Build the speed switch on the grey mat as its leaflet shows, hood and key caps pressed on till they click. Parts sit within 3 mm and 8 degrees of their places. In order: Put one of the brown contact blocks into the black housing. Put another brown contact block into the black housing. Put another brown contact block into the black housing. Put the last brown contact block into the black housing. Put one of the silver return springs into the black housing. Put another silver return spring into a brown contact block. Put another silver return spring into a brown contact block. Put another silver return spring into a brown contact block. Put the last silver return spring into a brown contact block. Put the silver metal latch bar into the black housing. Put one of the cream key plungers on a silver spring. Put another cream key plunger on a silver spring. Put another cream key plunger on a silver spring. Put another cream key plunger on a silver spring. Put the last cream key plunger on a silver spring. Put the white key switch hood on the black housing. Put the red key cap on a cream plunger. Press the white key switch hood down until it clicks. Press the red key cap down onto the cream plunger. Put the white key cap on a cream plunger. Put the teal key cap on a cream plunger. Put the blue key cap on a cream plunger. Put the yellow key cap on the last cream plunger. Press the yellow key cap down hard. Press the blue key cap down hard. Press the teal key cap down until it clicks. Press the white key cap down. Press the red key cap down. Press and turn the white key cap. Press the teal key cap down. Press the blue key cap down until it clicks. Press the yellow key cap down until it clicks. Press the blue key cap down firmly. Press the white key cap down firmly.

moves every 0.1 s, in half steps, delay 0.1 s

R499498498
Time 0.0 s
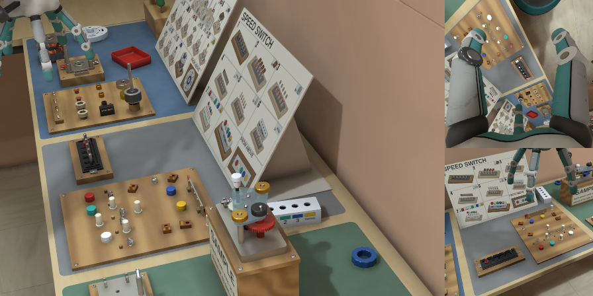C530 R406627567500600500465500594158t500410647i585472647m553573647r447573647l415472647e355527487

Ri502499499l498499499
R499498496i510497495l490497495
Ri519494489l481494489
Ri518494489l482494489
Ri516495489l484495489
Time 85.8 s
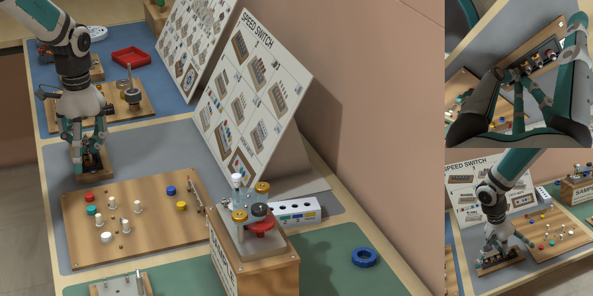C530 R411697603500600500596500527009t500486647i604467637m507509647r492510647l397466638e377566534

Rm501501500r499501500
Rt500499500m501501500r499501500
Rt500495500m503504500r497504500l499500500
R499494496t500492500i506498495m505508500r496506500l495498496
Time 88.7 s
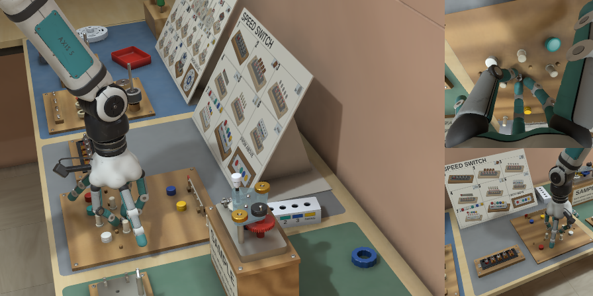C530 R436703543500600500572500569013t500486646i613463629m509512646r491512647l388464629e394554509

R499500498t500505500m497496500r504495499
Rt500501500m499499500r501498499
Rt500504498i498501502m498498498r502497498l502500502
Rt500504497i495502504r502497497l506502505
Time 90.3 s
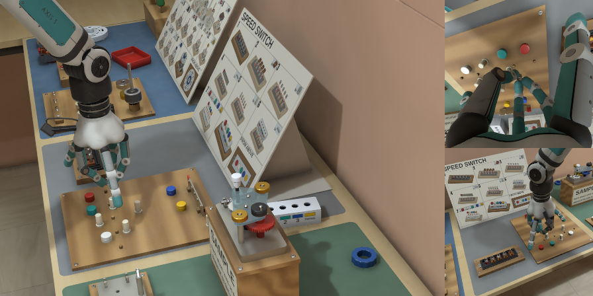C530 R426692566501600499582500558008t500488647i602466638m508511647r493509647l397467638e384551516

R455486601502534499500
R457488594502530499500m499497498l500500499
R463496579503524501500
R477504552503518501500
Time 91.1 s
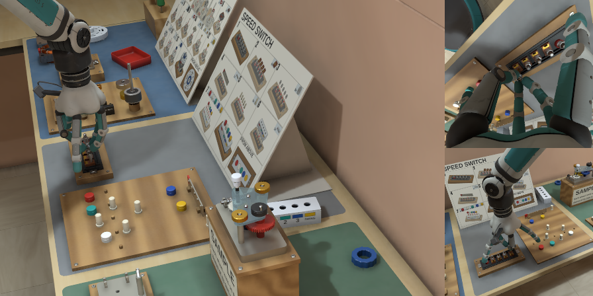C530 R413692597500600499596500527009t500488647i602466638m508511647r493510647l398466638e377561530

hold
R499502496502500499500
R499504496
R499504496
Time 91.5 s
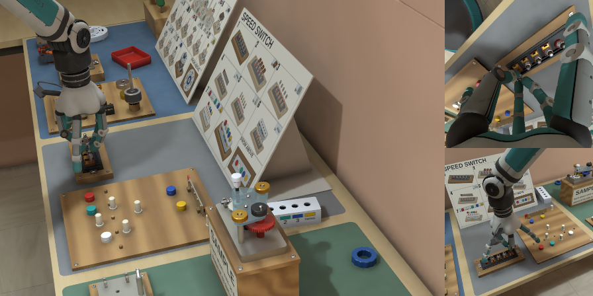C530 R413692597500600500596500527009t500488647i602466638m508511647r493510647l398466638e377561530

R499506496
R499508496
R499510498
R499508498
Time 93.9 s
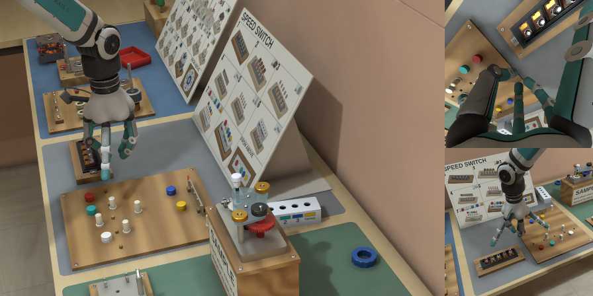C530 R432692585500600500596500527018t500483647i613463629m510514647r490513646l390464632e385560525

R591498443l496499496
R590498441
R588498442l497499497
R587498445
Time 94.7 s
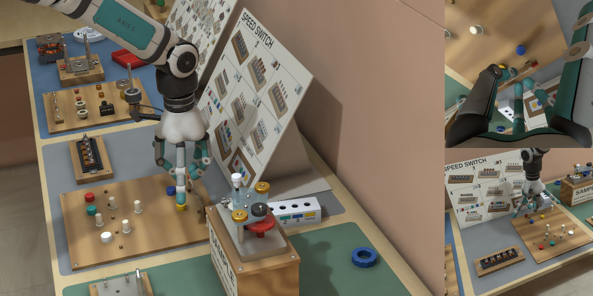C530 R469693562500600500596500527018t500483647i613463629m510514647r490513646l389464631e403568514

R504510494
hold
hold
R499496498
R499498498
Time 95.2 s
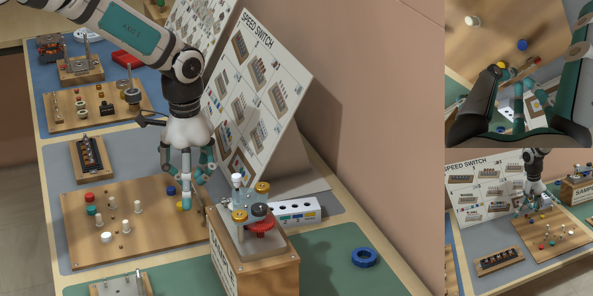C530 R470695562500600500596500527018t500483647i613463629m510514647r490513646l389464631e405570513

R498506501500502500500
R498516501
R498520501
R497518499
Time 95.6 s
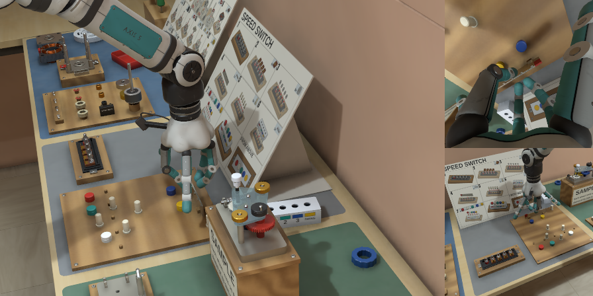C530 R471697562500600500596500526018t500483647i613463629m510514647r490513646l389464631e406571514

R497512499
R499506498
R499502498
hold
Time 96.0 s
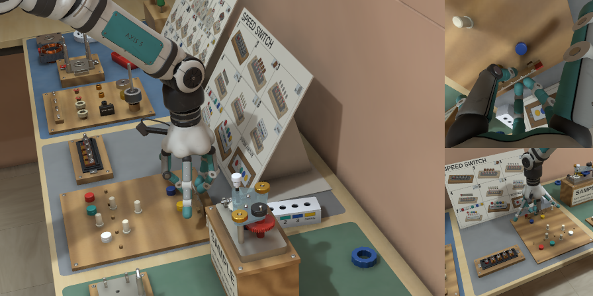C530 R470700562500600500596500526018t500483647i613463629m510514647r490513646l389464631e406573515

hold
R499500496t500502500m499498500r501499500l499500498
R499502496t500505500m497495500r503497500
Rt500505500
Rt500505500m496495499r503496500l497499497
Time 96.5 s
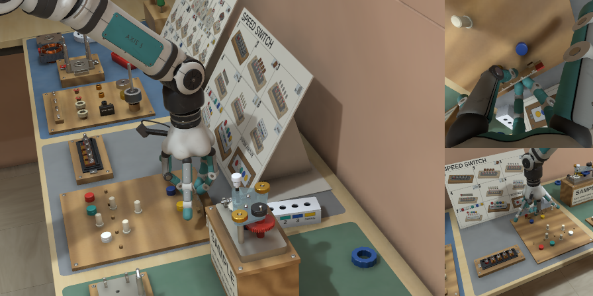C530 R470701562500600500596500526013t500486647i613463629m508511647r491512646l391465632e407573515

Rt500505500m496495499r503496500
Rt500505500m496495500r503496500
Rt500505500m497496501r503496500
Rt500500499m499500499r505494502
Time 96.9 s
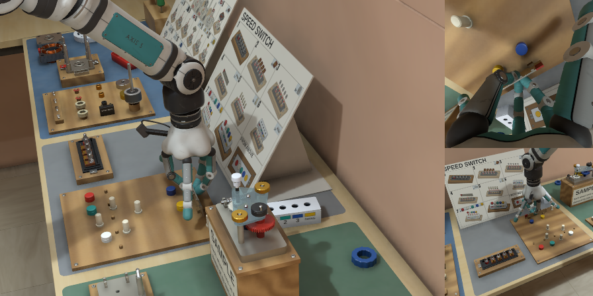C530 R470701562500600500596500526004t500491647i613463629m506508648r493509648l390465632e407573515

Rt500503499m496496498r505494501
R497498499t500508495i499500501m493491494r505494493l498499498
R497486497t500514492i496501504m490487492r508490488l501500501
R496472499t500517489i493502506m489486489r510487486l504501504
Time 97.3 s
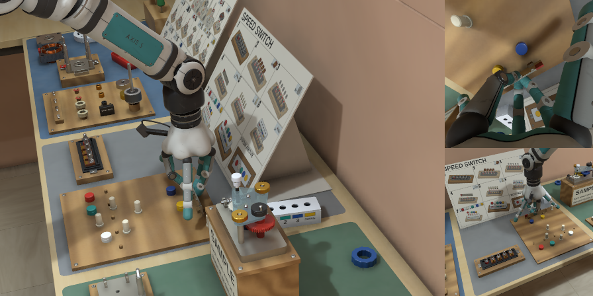C530 R470700562500600500596500526002t500492647i612463630m506507649r494507650l391465632e406573515

R485454507t500514492i493503506m490488491r508490491l506502505
R473444519t500511494i494502505m492489493r507492494l507502505
R453454538499500503500i494502505l506502504
R438472554497500503500i494502504m492489492l505502503
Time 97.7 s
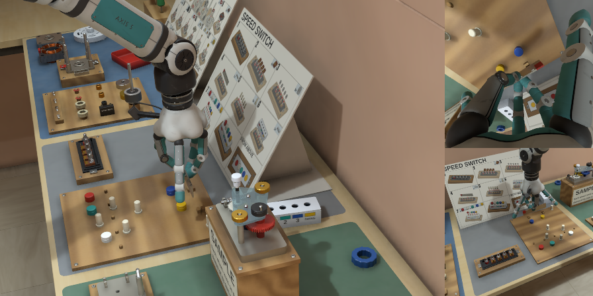C530 R466691566500600500596500526001t500493647i605466636m506507649r494507647l398467638e403567514

R427484566495500504500r507492493l506502504
R420490570491500505500i497501502l507502504
R416494571489500506500i495502503
R414496572490500507500
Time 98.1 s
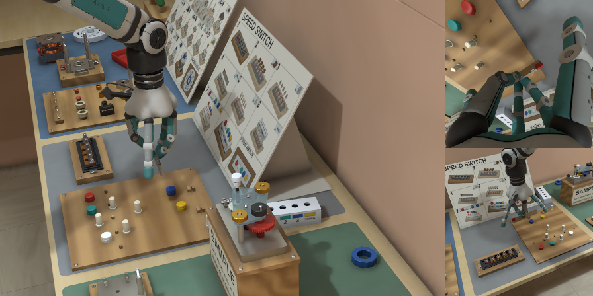C530 R449688581497600494596504526001t500493647i599468640m506507648r494507647l405469642e395566521

R415496574490500507500t500511493m491488492l504501502
R416498573490500507500i497501502m492489492r507492494
R416496573490500507500i497501501
R416496571489502506500m491488491l502501501
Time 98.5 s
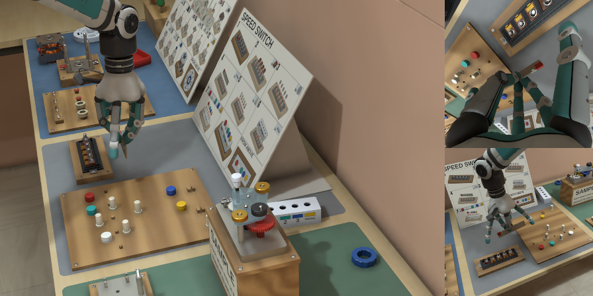C530 R428687599491598485596513525001t500493647i593470644m506507648r494507647l409470644e386574535

R422500565491502505500t500510494m492489492
R433504553496500506500i497501501
R457510535497500503500
R480514515
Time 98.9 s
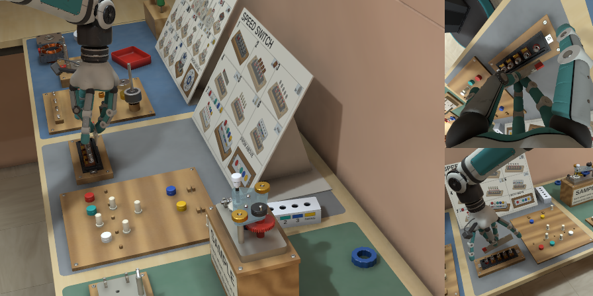C530 R414689612488597479596517524001t500493647i590471644m506507648r494507647l410471645e380583542

R492508502l501500500
R497500499
hold
hold
R499502498506498500500
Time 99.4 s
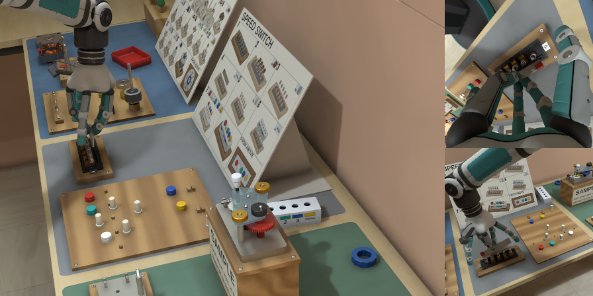C530 R413690612488597479596517524001t500493647i589471645m506507648r494507647l411471645e380584543

R499506496513496500500
R498508494510498499500
R499508496
R497506499
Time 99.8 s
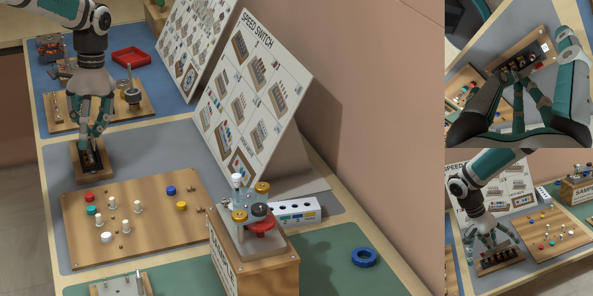C530 R413692612489598485595515526001t500493647i589471645m506507648r494507647l411471645e380581541

R497504499
R499504496
hold
R501500497
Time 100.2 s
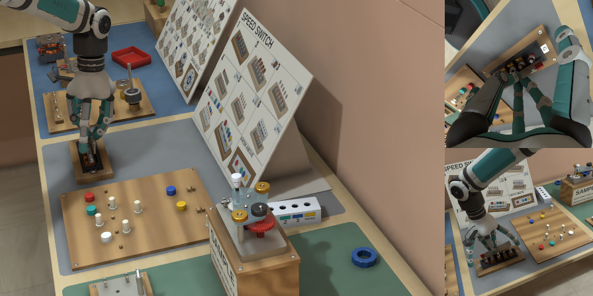C530 R413694612489598485595515526001t500493647i589471645m506507648r494507647l411471645e380582542

hold
R501500497
R501500497
R502500499
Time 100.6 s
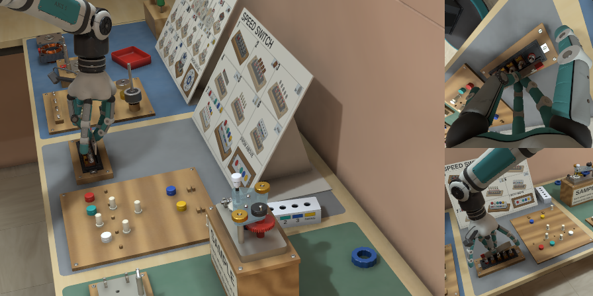C530 R413694612489598485595515526001t500493647i589471645m506507648r494507647l411471645e380583542

hold
R497500497504500494500
R494500494507498489500
R492500494509498489500
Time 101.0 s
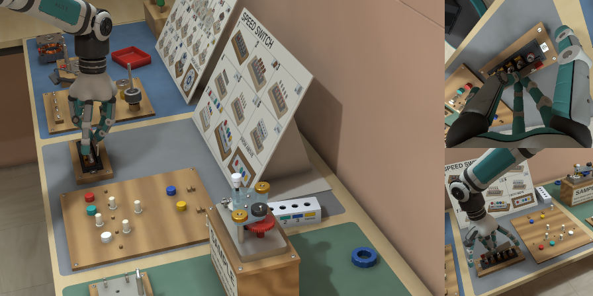C530 R413695613490599486596513526001t500493647i589471645m506507648r494507647l411471645e380582542

R492502494511498490500m491488492
R494502494513498494500
R498502494511500496500
R500502494508500499500
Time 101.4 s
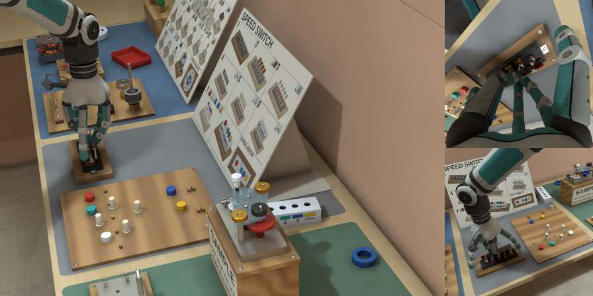C530 R412696612498600494596504529001t500493647i589471645m506507649r494507647l411471645e377575540

R499500496507500502500
R499500496507500502500
hold
hold
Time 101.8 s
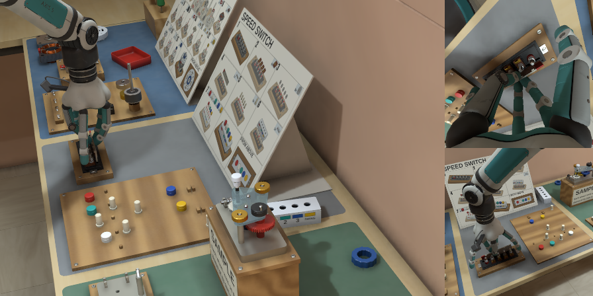C530 R412697612497600500596503529001t500493647i589471645m505507649r494507647l411471645e378572538

hold
R499500496t500505497m496494496r504496497
R499502496t500499500m500499500r501500500
Rm500501499r500501500
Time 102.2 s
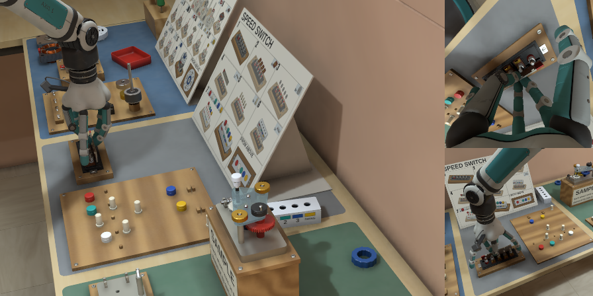C530 R412697612497600500596503529001t500492647i589471645m506507649r494507647l411471645e378572538

Rm500501499r499501500
Rt500499500m500501499
Rm501501499r499501499
R499494496t500494500i502499499m503503499r498503499l498500499
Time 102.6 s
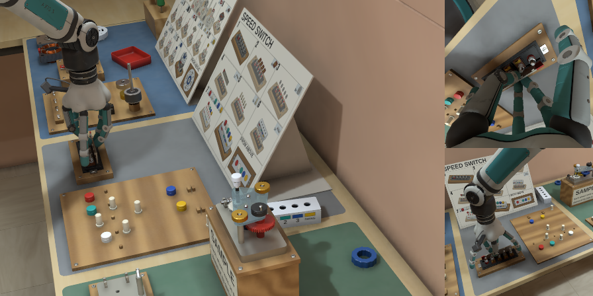C530 R412697612497600500596503529005t500491647i589471645m507509649r492509647l411471645e378573538

R499490496t500490500i511496494m504506499r496506500l488496494
R498482494t500488499i516495491m504506499r497506500l487496492
R500474487t500490499i515495490r499504500l487496492
R506472460t500496500i512496491m501502500l488496491
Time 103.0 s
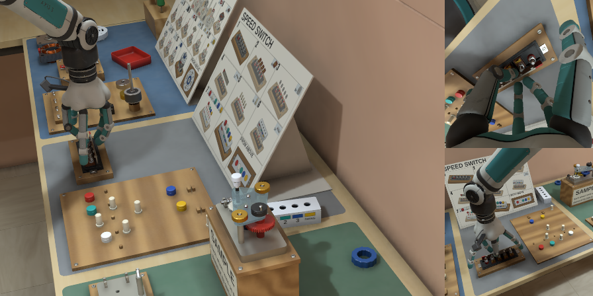C530 R412696611497600500596503529018t500483646i598468640m510513647r489513647l402468641e378571538

R511478429t500501501i509497493l490497492
R517486408t500503501i506498495l492498494
R519492395t500503501i503499497
R519494391499500498500t500502500l497499498
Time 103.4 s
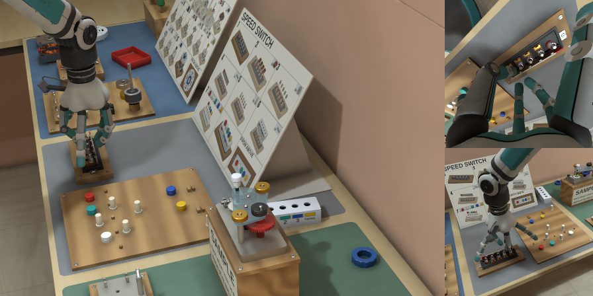C530 R415691598497600501596503529022t500480646i611464631m511515647r490515646l390464631e378561530

R519496391
R519496391499502498500
R519496389
R517496389
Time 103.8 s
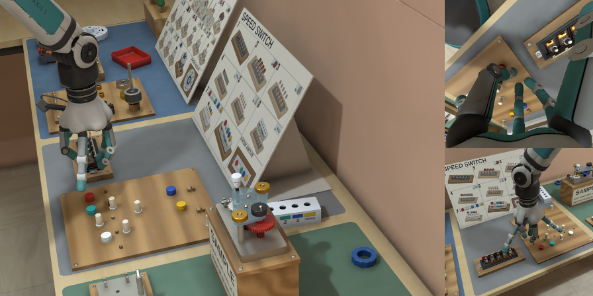C530 R419691574498600501596501528021t500482647i612464629m511515647r490515646l388464630e381551519

R518496393497502499500l498499498
R517498402
R513504416499500498500
R509510444l500500499
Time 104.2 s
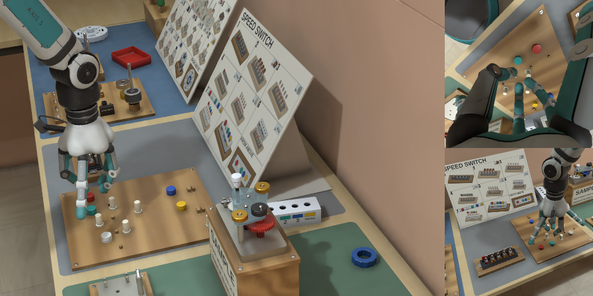C530 R424690550499600501596501527021t500482647i612464629m511515647r490515646l388463630e383545508

R503514472
R501510489
hold
Rl500500501
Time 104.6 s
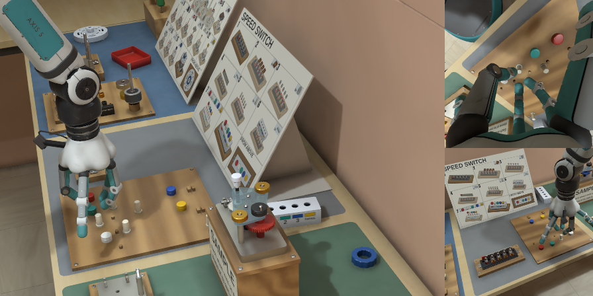C530 R425693543499600501596500528021t500482647i612464629m511515647r490515646l388464629e385545505

hold
R499500498l500500501
R497510499499500498500
R497520497
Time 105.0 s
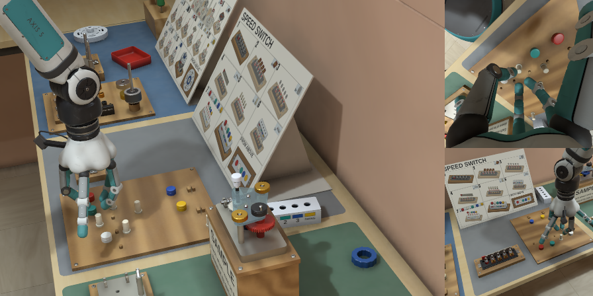C530 R425693543500600500596500528021t500482647i612464629m511515647r490515646l387463629e385545505

R497526497l499500499
R499524498
R499518498
R499510498
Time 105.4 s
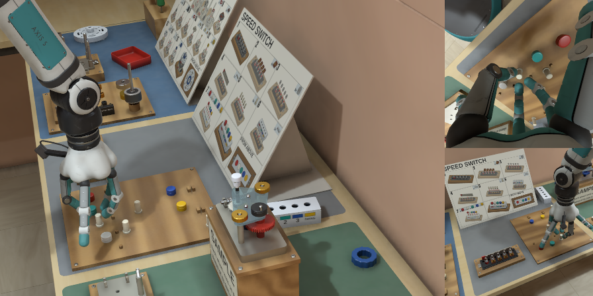C530 R425699543500600500596500528021t500482647i612464629m511515647r490515646l389464631e387548508

hold
hold
hold
R499502498t500503500m497497500r502497500
R499504498t500505500m497495500r503496500
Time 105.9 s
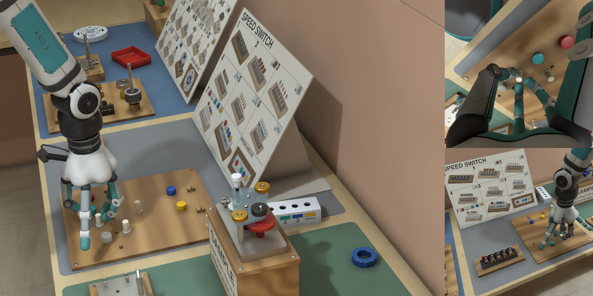C530 R425700543500600500596500528020t500482646i612464629m511515647r490515646l389464631e388549509

Rt500505500m497495499
Rt500505500m496495499r503496500
Rt500505500m496495500r503496500
Rt500500499m499500500r503496500
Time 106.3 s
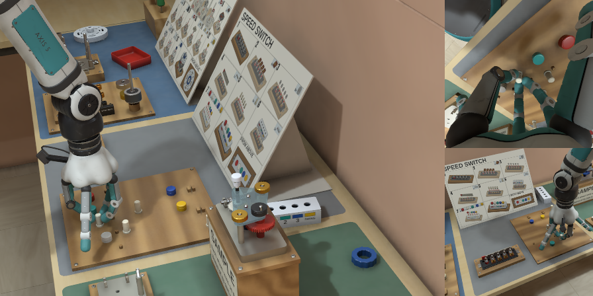C530 R425701543500600500596500528010t500487647i612464629m508511647r492511647l389464631e388549509

Rt500502498m498498498r501498498
Rt500504497i497501503m498497497r502497497l501500501
Rt500505498i496501504l502501502
R499496498i495502505l503501503
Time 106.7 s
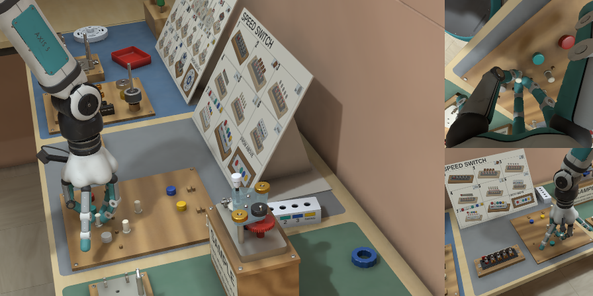C530 R425701543500600500596500528009t500487647i612464630m507510647r493510647l389464631e388549509

R497486499i494502505
R497476505i496501503l503501502
R493468530
R485466557i497501502l502500501
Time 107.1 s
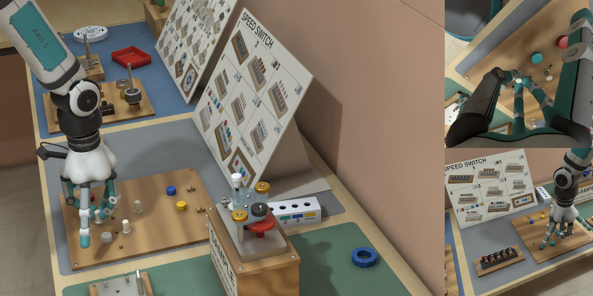C530 R425698543500600500596500528008t500488647i605466636m507510647r493510647l392465634e387548508

R480472580i497501502l504501503
R476482594
R476486600
R474486603
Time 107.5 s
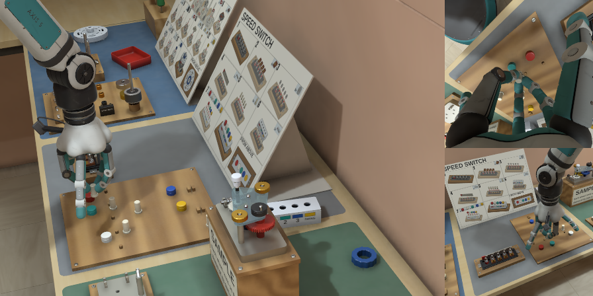C530 R421693560501600500596500527008t500488647i603467637m507510647r493510647l396466637e381548514

R474486601
R474486601
R474486603
R474486603
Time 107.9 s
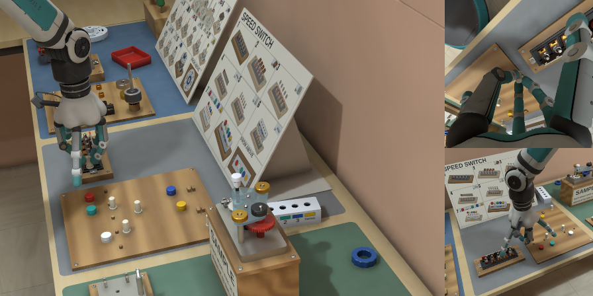C530 R415690584500600499596500527008t500488647i602467637m507510647r493510647l398467638e378554524

R474486603
R476486600
R476490590
R480496576i499500501r503498498l501500500
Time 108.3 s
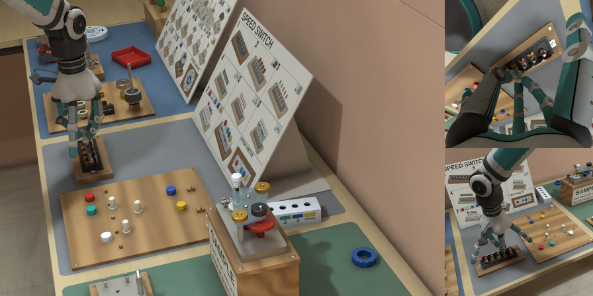C530 R409688607500600499596500527008t500488647i602467637m507510647r493510647l398467638e374563534

R486504549
R495510523
R498508507
hold
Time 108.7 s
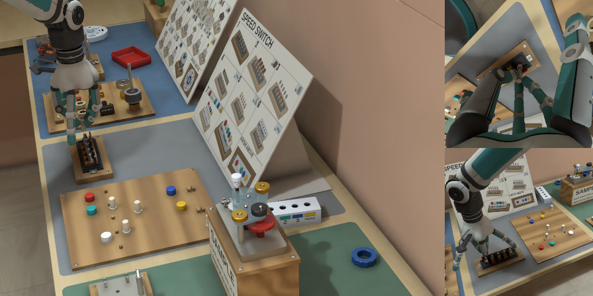C530 R407689620500600500596500527008t500488647i602467638m508510647r493510646l399467638e373571540

hold
hold
hold
R497502497
R497506497
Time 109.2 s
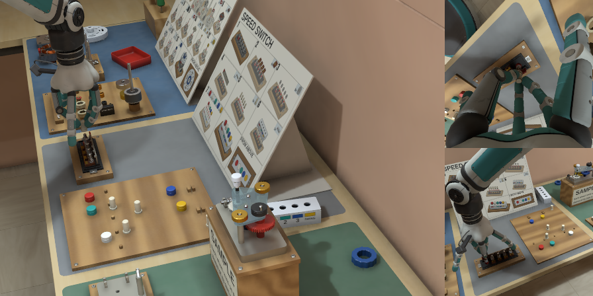C530 R406690620500600500596500528008t500488647i602467638m508510647r493510646l399467638e373572540

R499508498
R499508498
R499506496
R499504496
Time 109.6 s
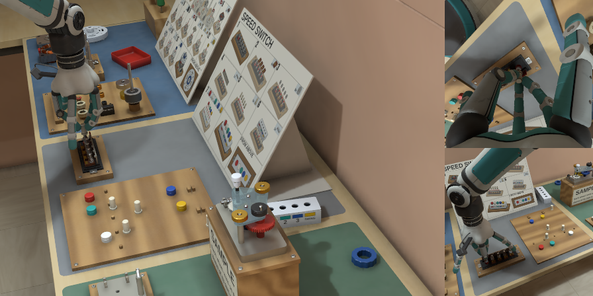C530 R406692620500600500596500528008t500488647i602467638m508510647r493510646l399467638e373573540

R499504498
hold
hold
hold
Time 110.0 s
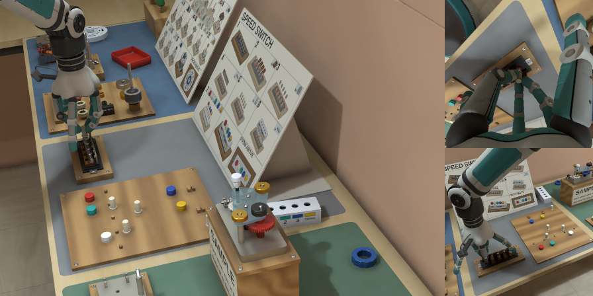C530 R406693620500600500596500528008t500488647i602467638m508510647r493510646l399467638e373574541

R499498498t500502499m499498499r501499500
R499500498t500501500m500499500r500499500
Rt500499500m500501500r500501500
Rm501501500
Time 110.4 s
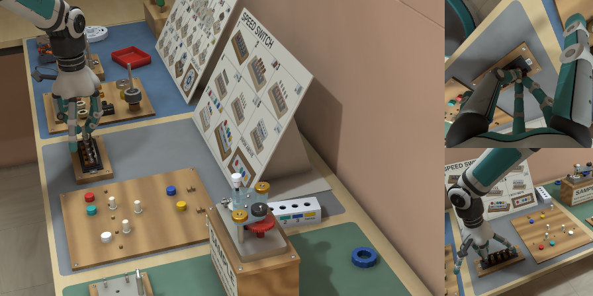C530 R406693620500600500596500528010t500487647i602467638m508510647r493510647l399467638e373574541

R499498496t500499499r499501499
Rt500498500m501501500r499501500
Rt500495500i501500499m503504500r497504500l499500500
R499494498t500492500i506498496m505507499r495507500l494498496
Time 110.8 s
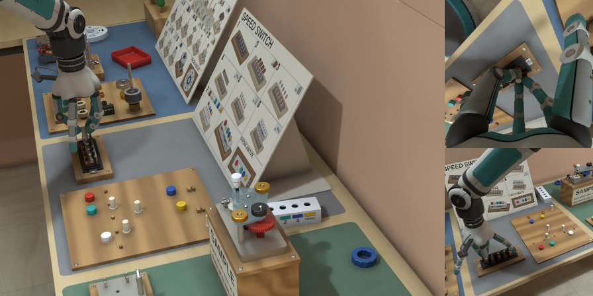C530 R406693620500600500596500528013t500485647i602467638m509511647r492512646l399467638e373574541

R500484494t500492500i508497493l492498494
R503474484t500495500i508497493m503505500l492498494
R515476455i506498495r498502500l494498495
R528482424
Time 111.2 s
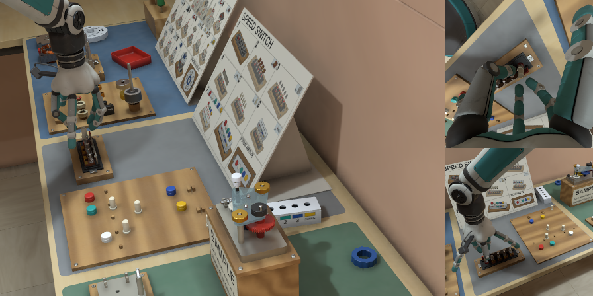C530 R407690617500600500596500528028t500477647i609464632m513518646r487518646l390464632e373571540

R536490402i502500498
R539496393l498500498
R542500388i501500499
R542500388i502499498
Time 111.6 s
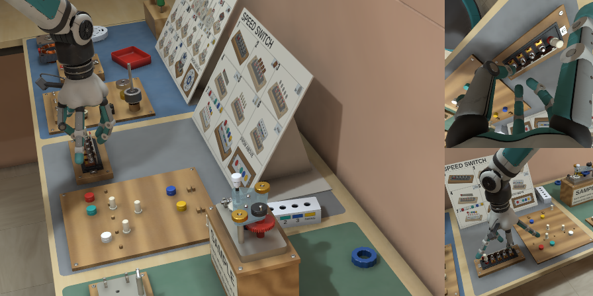C530 R416688596500600501596500528030t500477647i610464632m513519647r487518646l389464631e377560530

R540500388i502499498l497499497
R540500390i504499496
R542502390
R542502388
